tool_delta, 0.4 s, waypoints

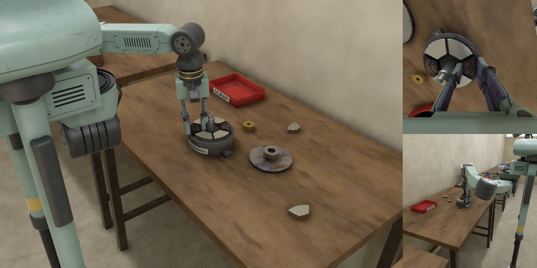R -14 577 921, 7 100 1, -99 7 -11, 29. Base. Camera 1404, 0 55 83, 100 0 0

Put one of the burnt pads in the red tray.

R496497428500500498471 B500500500
